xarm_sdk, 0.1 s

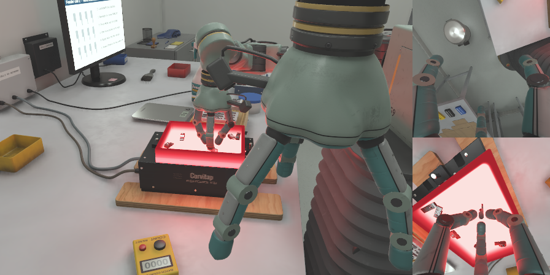R 492 -100 146, 0 0 -100, 90 43 0, 18, tips 0 -17 146, 15 9 147, -14 8 146. L 399 390 326, 0 0 -100, 0 -100 0, 142, tips 0 82 147, 71 -41 147, -71 -41 147. Base. Camera 477 626 517, 4 -89 -45, -100 -5 2
right.set_servo_cartesian([491.8, -100.3, 145.9, 179.7, -0.1, 115.7])
right.set_gripper_position(110)
right.move_thumb(0.0, -17.3, 146.3)
right.move_index(15.3, 8.8, 146.7)
right.move_middle(-14.4, 8.1, 146.3)
left.set_servo_cartesian([398.7, 390.2, 326.1, 179.9, 0.1, 0.0])
left.set_gripper_position(850)
left.move_thumb(0.0, 82.0, 146.6)
left.move_index(71.1, -41.1, 146.5)
left.move_middle(-71.1, -41.0, 146.5)
base.move(0.0, 0.0, 0.0)

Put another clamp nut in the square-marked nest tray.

right.set_servo_cartesian([491.2, -100.8, 141.5, 179.7, -0.1, 115.7])
right.set_gripper_position(65)
right.move_thumb(0.0, -13.3, 146.3)
right.move_index(10.9, 6.3, 146.8)
right.move_middle(-10.9, 6.1, 146.3)
left.set_servo_cartesian([398.7, 390.5, 326.0, 180.0, 0.1, 0.0])
base.move(0.1, 0.0, 0.0)
